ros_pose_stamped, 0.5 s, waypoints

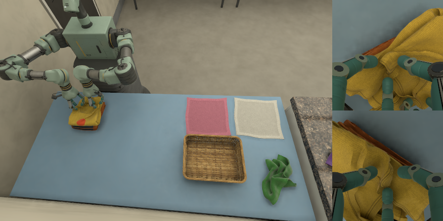R 421 -88 880, 22 0 -98, -97 -4 -22, 35, tips 0 -26 146, 22 13 146, -22 13 146. L 408 43 891, 26 0 -97, 97 4 25, 35, tips 0 26 147, 22 -13 146, -22 -13 146. Base. Camera 969 612 1835, -49 -10 -87, -8 99 -7
right_pose: {position: {x: 0.4210, y: -0.0883, z: 0.8803}, orientation: {x: -0.717, y: 0.689, z: -0.081, w: 0.076}}
right_gripper: {position: 0.0353}
right_thumb: {thumb_x: 0.0000, thumb_y: -0.0257, thumb_z: 0.1462}
right_index: {index_x: 0.0220, index_y: 0.0127, index_z: 0.1462}
right_middle: {middle_x: -0.0224, middle_y: 0.0129, middle_z: 0.1464}
left_pose: {position: {x: 0.4081, y: 0.0426, z: 0.8906}, orientation: {x: 0.687, y: 0.715, z: 0.088, w: 0.094}}
left_gripper: {position: 0.0350}
left_thumb: {thumb_x: 0.0000, thumb_y: 0.0255, thumb_z: 0.1467}
left_index: {index_x: 0.0219, index_y: -0.0126, index_z: 0.1462}
left_middle: {middle_x: -0.0224, middle_y: -0.0127, middle_z: 0.1460}
base: {forward: 0.0000, left: 0.0000, turn_left: 0.000}

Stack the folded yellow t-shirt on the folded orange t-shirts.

right_pose: {position: {x: 0.4216, y: -0.0884, z: 0.8689}, orientation: {x: -0.717, y: 0.688, z: -0.081, w: 0.077}}
right_gripper: {position: 0.0348}
right_thumb: {thumb_x: 0.0000, thumb_y: -0.0244, thumb_z: 0.1463}
right_index: {index_x: 0.0207, index_y: 0.0118, index_z: 0.1463}
right_middle: {middle_x: -0.0211, middle_y: 0.0121, middle_z: 0.1464}
left_pose: {position: {x: 0.4087, y: 0.0425, z: 0.8809}, orientation: {x: 0.687, y: 0.715, z: 0.088, w: 0.094}}
left_gripper: {position: 0.0344}
left_thumb: {thumb_x: 0.0000, thumb_y: 0.0235, thumb_z: 0.1467}
left_index: {index_x: 0.0206, index_y: -0.0117, index_z: 0.1468}
left_middle: {middle_x: -0.0212, middle_y: -0.0123, middle_z: 0.1466}
base: {forward: 0.0000, left: 0.0002, turn_left: 0.000}
